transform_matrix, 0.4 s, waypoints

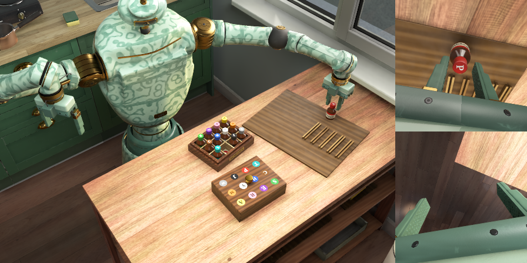R 362 -392 329, -1 1 -100, 74 67 0, 110. L 516 618 82, 0 0 -100, 96 28 0, 39. Base. Camera 1412 -433 1237, -64 31 -71, 47 88 -4
right matrix: -0.669 0.743 -0.007 0.362 0.743 0.669 0.006 -0.392 0.009 -0.001 -1.000 0.329; gripper: 0.110
left matrix: -0.283 0.959 0.001 0.516 0.959 0.283 -0.001 0.618 -0.001 0.000 -1.000 0.082; gripper: 0.039
base: 0.000 0.000 0.000

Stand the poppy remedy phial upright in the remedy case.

right matrix: -0.669 0.743 -0.007 0.362 0.743 0.669 0.006 -0.393 0.009 -0.001 -1.000 0.329
left matrix: -0.283 0.959 0.001 0.515 0.959 0.283 -0.001 0.619 -0.002 0.001 -1.000 0.082; gripper: 0.012
